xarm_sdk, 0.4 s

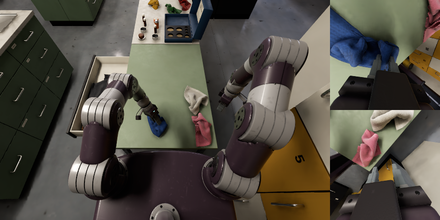R 434 -316 329, 0 0 -100, 77 -64 0, 41. L 411 47 170, -34 -43 -83, -54 -64 55, 24. Base. Head 0 60. Camera 10 -1 1025, 50 0 -87, 0 -100 0
right.set_servo_cartesian([433.8, -316.0, 328.7, 179.8, 0.0, 50.2])
right.set_gripper_position(368)
left.set_servo_cartesian([411.5, 47.2, 170.5, 146.5, -0.8, -39.7])
left.set_gripper_position(218)
base.move(0.0, 0.0, 0.0)
head.move(0.0, 60.1)

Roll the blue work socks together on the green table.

right.set_servo_cartesian([433.9, -315.9, 328.7, 179.8, 0.0, 50.2])
left.set_servo_cartesian([423.8, 74.2, 208.1, 161.6, -0.8, -40.9])
left.set_gripper_position(335)
base.move(0.1, 0.0, 0.0)
